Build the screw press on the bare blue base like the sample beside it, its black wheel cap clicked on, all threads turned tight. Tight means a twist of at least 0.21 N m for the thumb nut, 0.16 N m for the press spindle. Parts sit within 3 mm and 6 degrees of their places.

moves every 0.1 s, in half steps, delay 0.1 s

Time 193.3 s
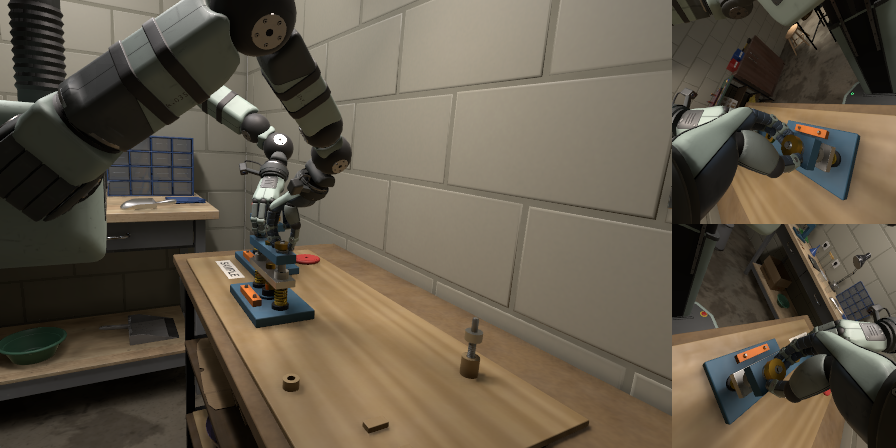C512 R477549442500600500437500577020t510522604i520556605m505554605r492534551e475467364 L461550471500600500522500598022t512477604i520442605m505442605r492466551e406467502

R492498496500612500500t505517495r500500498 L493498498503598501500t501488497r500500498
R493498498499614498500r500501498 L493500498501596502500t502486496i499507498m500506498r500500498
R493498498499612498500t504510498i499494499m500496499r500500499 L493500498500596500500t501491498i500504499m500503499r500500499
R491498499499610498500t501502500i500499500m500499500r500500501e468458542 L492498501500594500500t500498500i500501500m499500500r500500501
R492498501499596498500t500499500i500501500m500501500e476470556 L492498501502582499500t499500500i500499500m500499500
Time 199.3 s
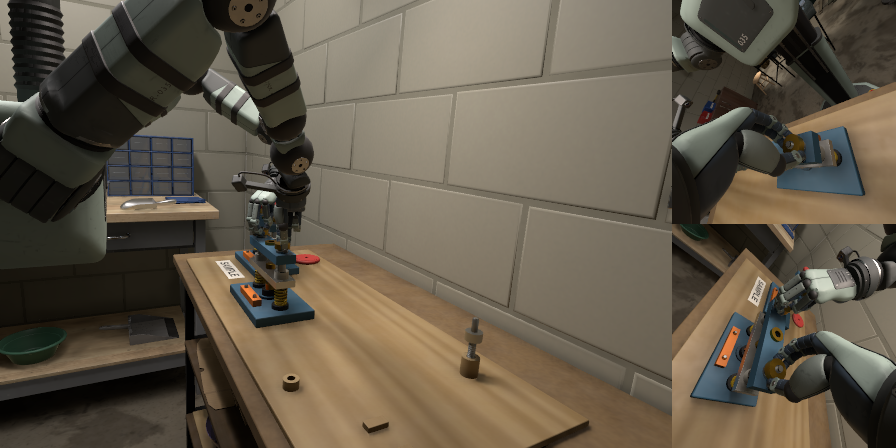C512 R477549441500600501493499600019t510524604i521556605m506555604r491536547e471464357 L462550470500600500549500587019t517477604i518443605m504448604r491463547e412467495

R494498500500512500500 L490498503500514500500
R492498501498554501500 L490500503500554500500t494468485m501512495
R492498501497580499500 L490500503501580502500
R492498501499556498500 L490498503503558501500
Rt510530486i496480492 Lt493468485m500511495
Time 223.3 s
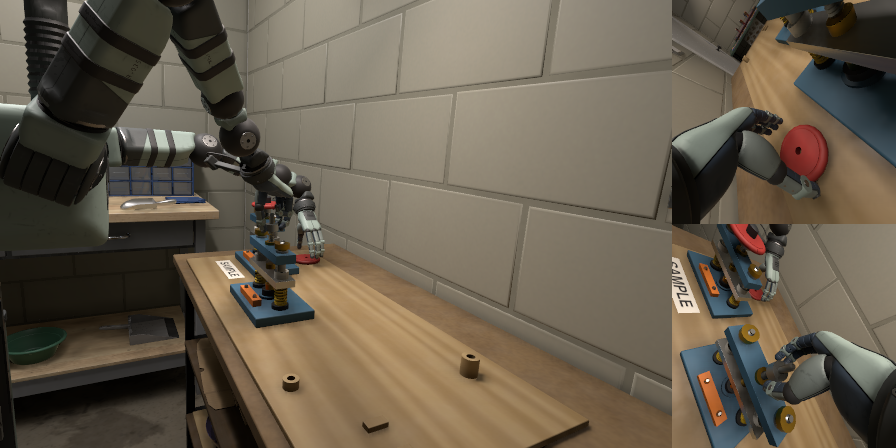C512 R469544456499600502553499585030t512518604i520561605m505560605r491534555e447453380 L481580541499600500453499588080t513513602i517408603m504408604r489407601e410511532

R497498499499394498500
R498498501499392498500
R498500501499392498500
R498500501499394498500
R496500499499394498500
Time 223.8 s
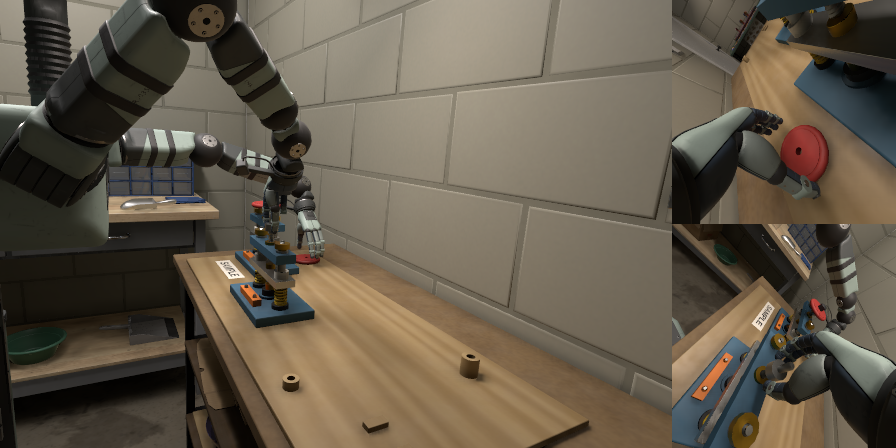C512 R470544456499600500461499592030t512518604i520561605m505560605r491534555e458464373 L481580541499600500453499588080t513513602i517408603m504408604r489407601e410511532

R496498499500394500500
R496498499500392500500
R497500499500392500500
R495500497500394500500
R495498497500394500500
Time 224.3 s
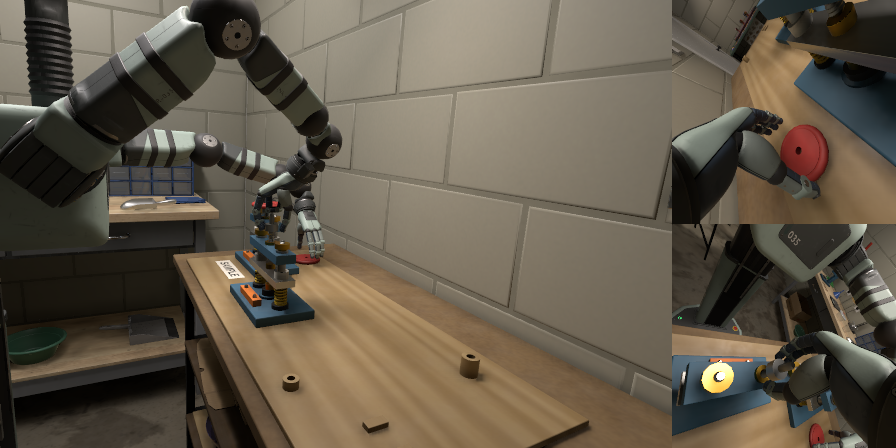C512 R470544456500600500400500510030t512518604i520561605m505560605r491534555e459464402 L481580541499600500453499588080t513513602i517408603m504408604r489407601e410511532

R495498497499394498500t500499500
R497498499499394498500t500503500i499497500m500497500
R497498499500396500500t500504500i499496500m500496500
R497498499500422500500i500496500m500496500
R497500497500462500500t500503500i500496500m500496500
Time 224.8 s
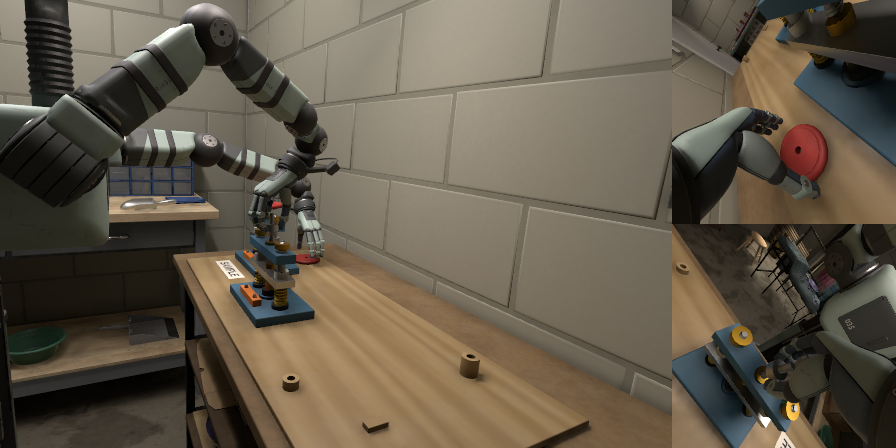C512 R469544456500600500430500429024t512521604i520558605m505557605r491534555e442462428 L481580542499600500453499588080t513513602i517408603m504408604r489407601e410511532

Rt500503500i500501500m500501500
Rt500499500i500499500m501500500
R501500496500528500500t501507498i499496499m500497499r500500499
R499500498500570500500t502515496i499492498m500492497r500500497
R499500496502598499500t502519494i499490497m499490496
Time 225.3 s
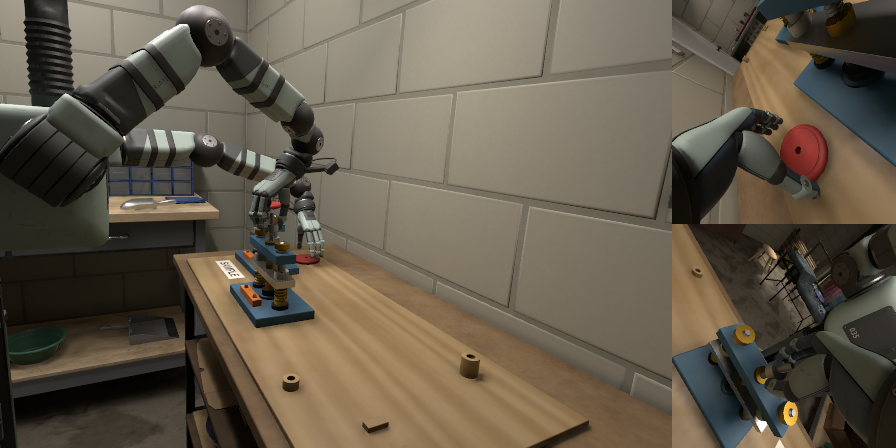C512 R469544456501600500424500435022t512522604i520557605m506556605r491534554e443462427 L481580541499600500453500588080t513513602i517408603m504408604r489407601e410511532

R501500496502606499500t502517495m499492497
R499498496500608500500t503517495m499491497r500500498
R499498496501606502500m500491497r500500498
R497498497502606499500r500500498
R497498497502606499500t504518495r500501498e507496405
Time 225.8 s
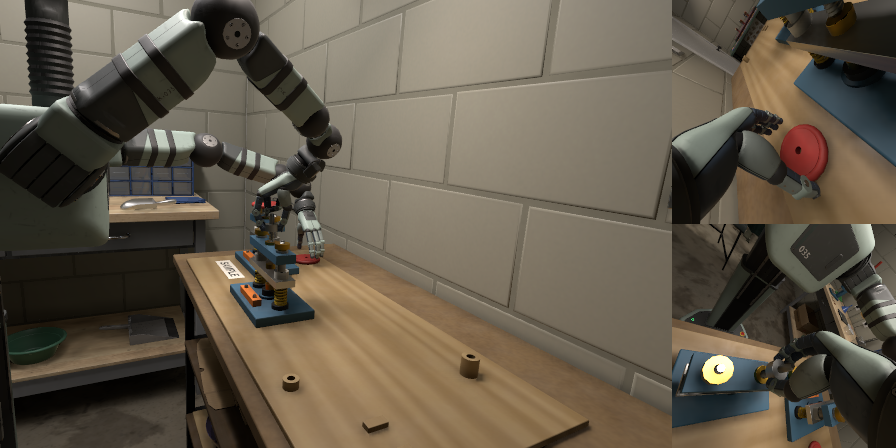C512 R469544456500600500403500525019t511523604i520556605m505555605r491534551e459463401 L481580541499600500453499588080t513513602i517408603m504408604r489407601e410511532

R497498497502606499500
R497500497500606500500i498491498r500501498e493500414
R497500499500606500500
R497498499500608500500
R496500499500608500500t505518494r500501499
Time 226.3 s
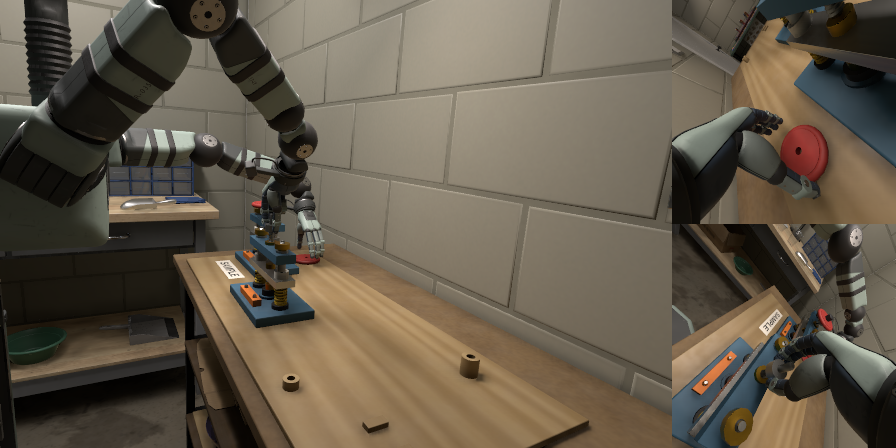C512 R470544456500600500466500594019t511523604i520556605m505555605r491535548e457462377 L481580541499600500453499588080t513513602i517408603m504408604r489407601e410511532

R496500499500606500500
R496500499499604498500
R496500501499606498500e452450566
R496500501499606498500e467464585
R496500501500606500500e474478601
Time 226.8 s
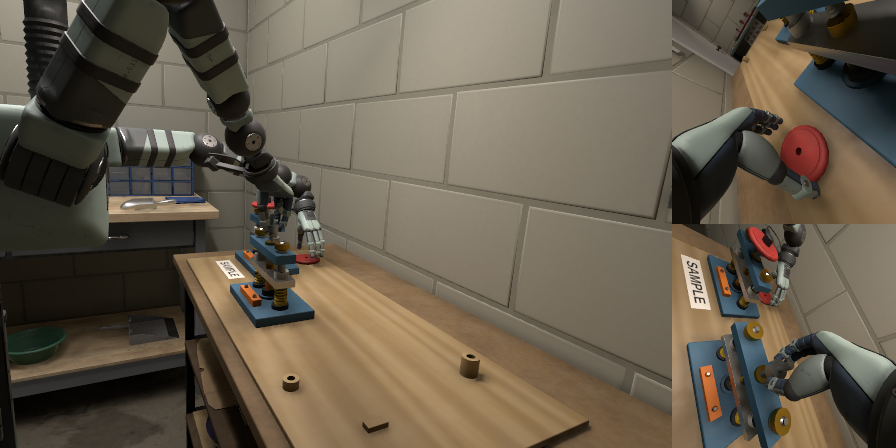C512 R469544455500600500558500581019t513523604i520557605m505555605r491536547e447453379 L481580541499600500453499588080t513513602i517408603m504408604r489407601e410511532

R496500501500606500500e458478623
R497500503499608498500t503517494m500492497
R497500503499610498500t501508498i499495499m500497499
R499500503499608498500t500501500i500501500m500501500
R498500501500580500500t501500500
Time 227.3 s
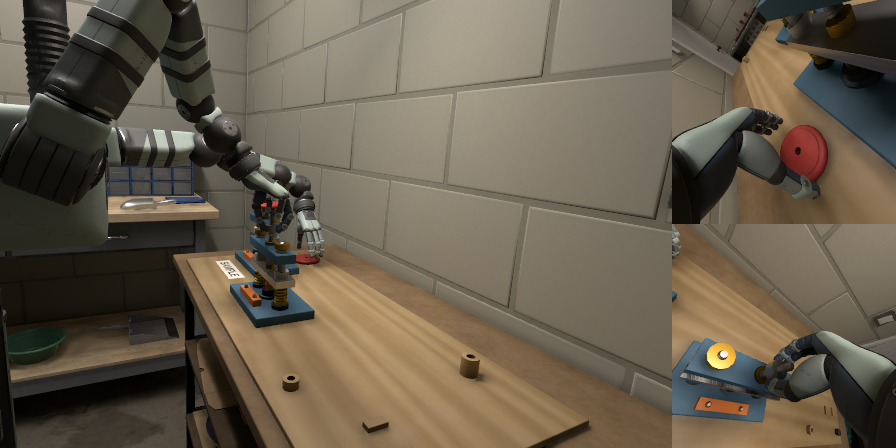C512 R469544455500600500600500498021t511522604i520556605m505555605r491536547e435448408 L481580541499600500453499588080t513513602i517408603m504408604r489407601e410511532

R498500501500540500500t502500500i500502500m500501500
hold
Rt501499500i500502500m500501500
Rt501498500i500503500m500503500
Rt500498500
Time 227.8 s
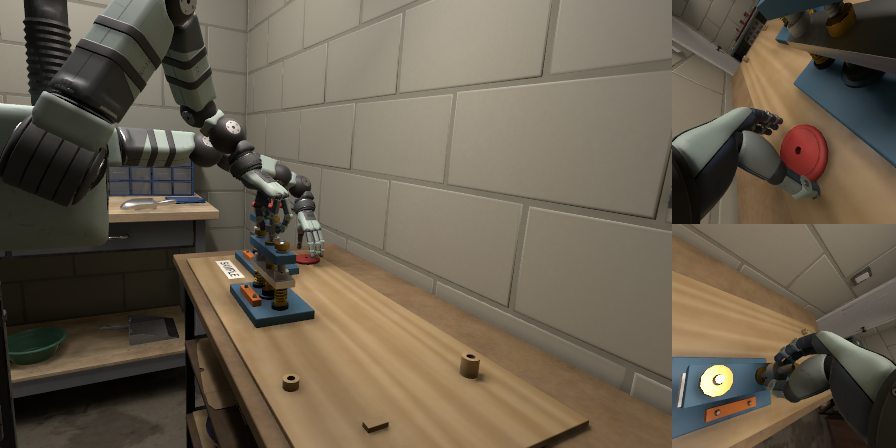C512 R469544456500600501596500471025t512520604i520559605m505558605r491536547e431450418 L481580541499600500453499588080t513513602i517408603m504408604r489407601e410511532

Rr500500501
R499500496r500499504
Rm500501500r500498505
R499500496r500498506
R499500496
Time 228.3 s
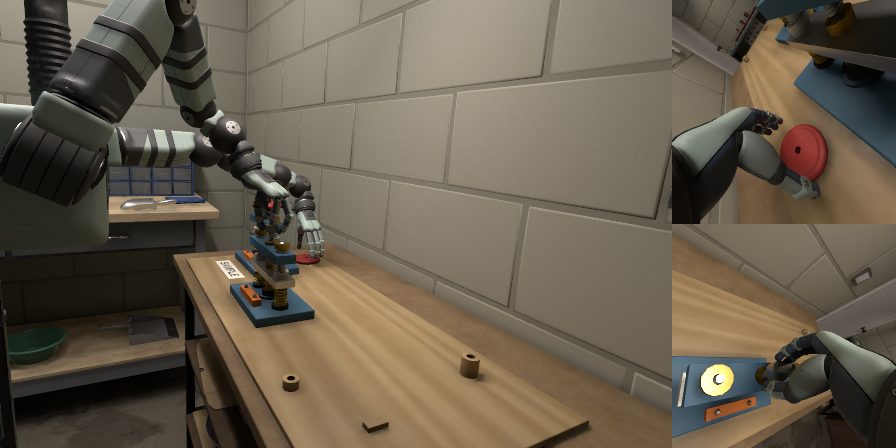C512 R469544456500600500596500471029t513519604i520561605m505560605r491535551e431450418 L481580541499600500453499588080t513513602i517408603m504408604r489407601e410511532

Rr500500503
R499500496500490500500
R499498498500452500500e521494462
R499498498500414500500
R500498494500398500500
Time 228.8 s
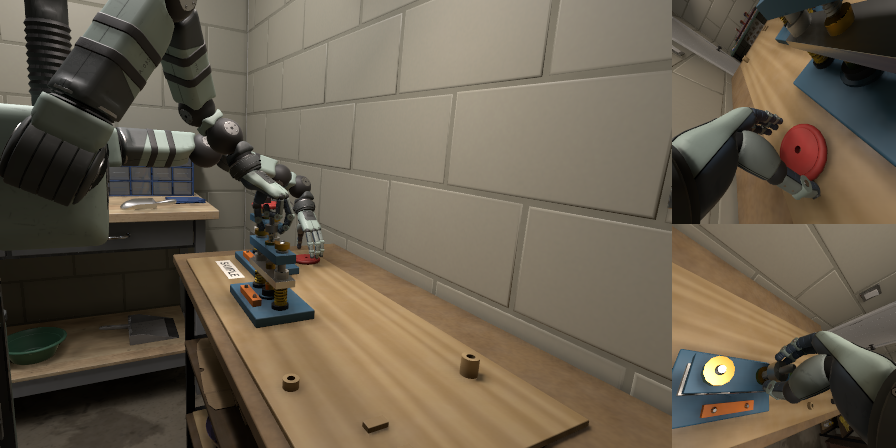C512 R469544456500600500600500503029t513519604i520561605m505561605r491534555e435448410 L481580542499600500453500588080t513513602i517408603m504408604r489407601e410511532

R500498494502394499500
R499498496501396502500
R499500498500398500500
R499500498500398500500
R499500498500398500500e561570404
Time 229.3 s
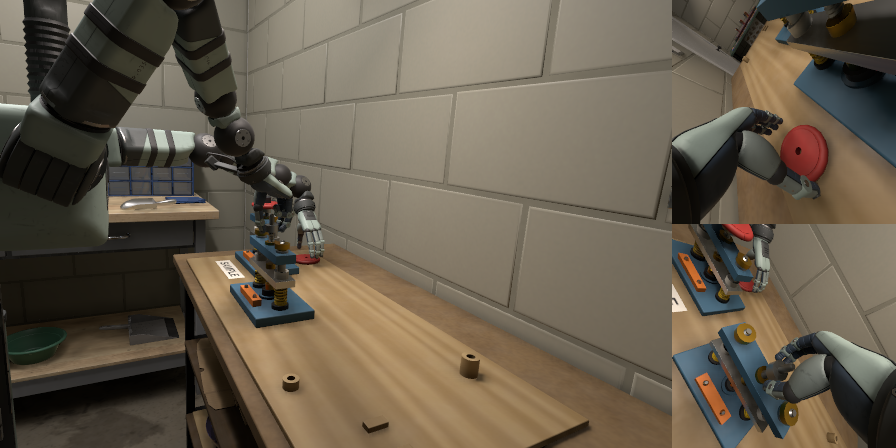C512 R469545455500600500564500577029t513519604i520561605m505561605r491534555e448453384 L481580541499600500453499588080t513513602i517408603m504408604r489407601e410511532

R497498499499396498500
R497498499501394497500
R498498501502392499500
R498498501500392500500
R498500501499392498500
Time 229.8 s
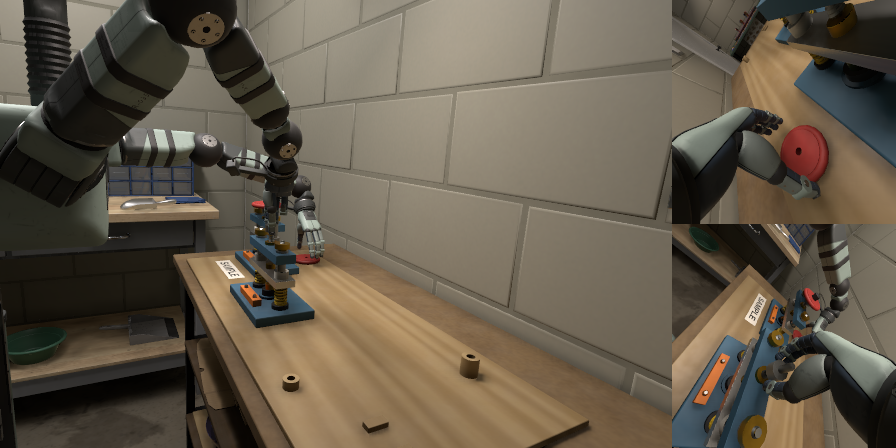C512 R469544455500600501465500594030t513518604i520561605m505561605r491534555e460467372 L481580541499600500453499588080t513513602i517408603m504408604r489407601e410511532

R497500499500394500500
R496498499500394500500
R496498499500392500500
R496498499500394500500
R495500497500394500500
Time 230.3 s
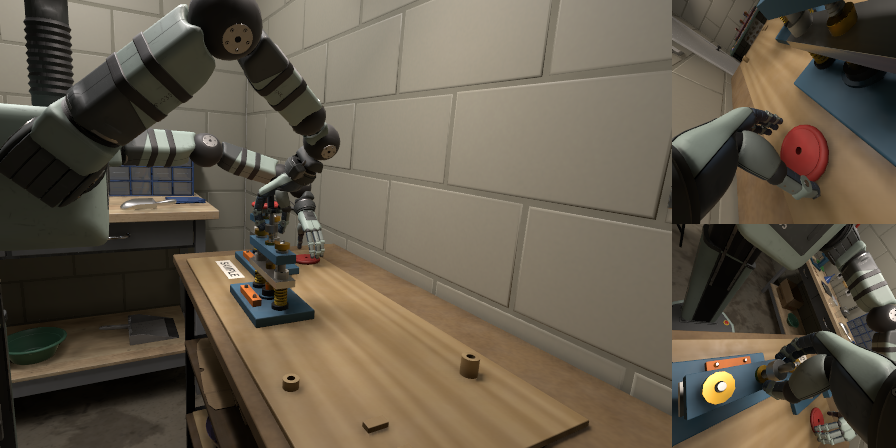C512 R470544455500600501406500533030t513518604i520561605m505561605r491534555e462465390 L481580541499600500453499588080t513513602i517408603m504408604r489407601e410511532

R497500497500394500500
R497498499499394498500t500501500i500498500m500499500
R497498499499394498500t500505500i500495500m500495500
R496498499500398500500i500495500
R497498497498432501500t500504500i500495500m500495500
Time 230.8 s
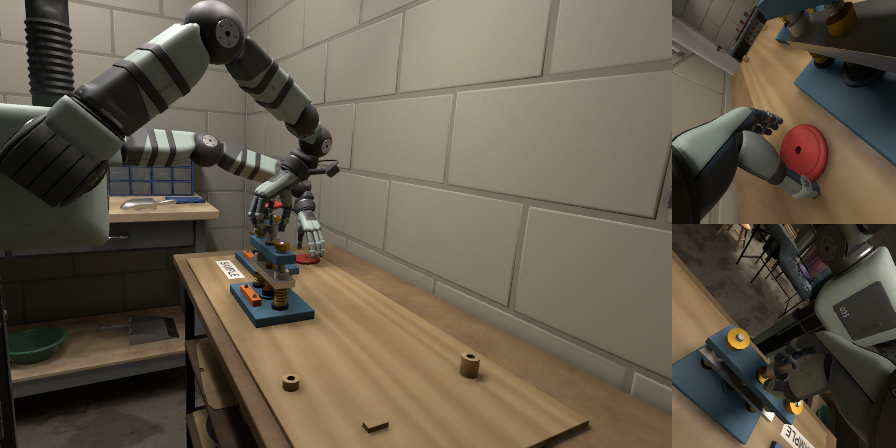C512 R469544456500600501419500441024t513521604i520558605m505558605r491534555e449462420 L481580541499600500453499588080t513513602i517408603m504408604r489407601e410511532

Rt500502500i500498500m500499500
Rt501509497i499495498m500497498r500500499
R501500496502506499500t501517495i499491497m500494497r500500497
R499500496502540499500t502517494m500493497
R499500496500580500500t502518494m500492497
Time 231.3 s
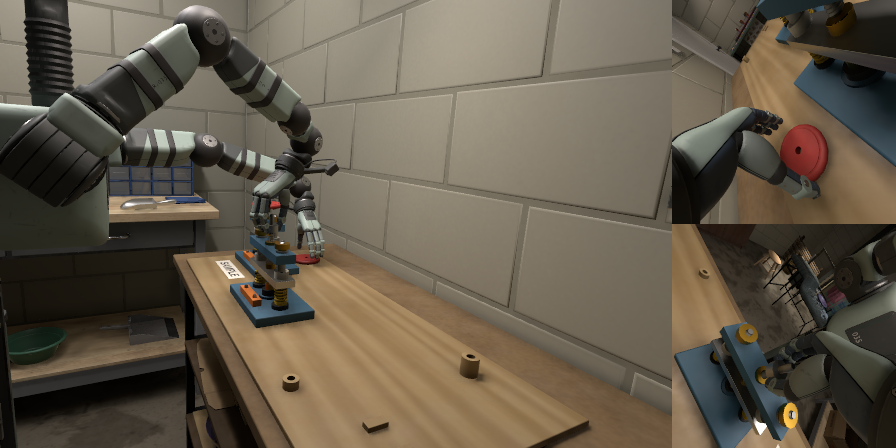C512 R469544456500600500430500429020t512523604i520556605m505556605r491534553e441462429 L481580541499600500453499588080t513513602i517408603m504408604r489407601e410511532

R499500496501602502500t502512497i499494499m500495499r500500498
R499500496500606500500r500500498
R499500496500606500500t502513497i498493498m500494498r500500498
R497500497500606500500t503515495i498492497m500493497r500500498e535508396
R497500497500606500500t504517495i498491497m499492497r500501498
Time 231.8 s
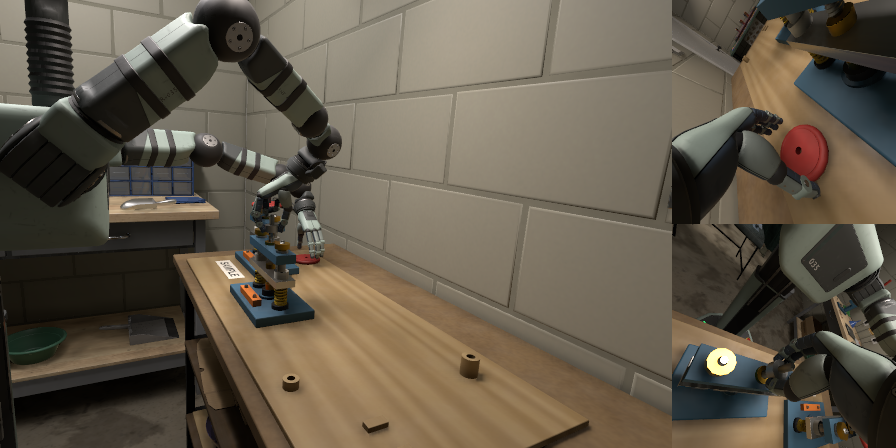C512 R469544456500600500402500521020t511523604i520556605m506556605r491534550e460464398 L481580541499600500453499588080t513513602i517408603m504408604r489407601e410511532

R499500496500606500500t504518494r500501498
R499500496502606499500r500501498
R497500499501608497500
R497498499500608500500
R497498499500606500500t503515496i499491498m500494498r500501499
